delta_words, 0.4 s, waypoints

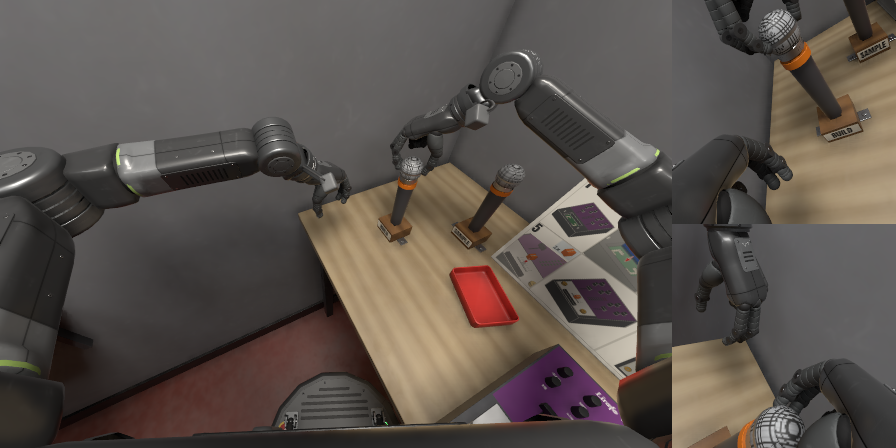R 172 332 452, 0 100 0, -85 0 53, 42, tips 14 18 124, 24 75 125, 6 75 125, -10 43 56, -22 42 51. L -12 411 408, 0 100 0, -69 0 -72, 57, tips 15 -11 125, 24 -82 126, 6 -83 126, -10 -40 66, -22 -39 59. Base. Head -2 49. Camera 566, 0 76 65, 100 0 0

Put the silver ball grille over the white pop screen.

R left 1 down 2 near 1 cw 50 close 15t501517497i499492499m500493498r500500500l500500500 L right 1 tipaway 0 open 1t500500500i500500500m500500500r500500500l500500500 B500500500 E499500
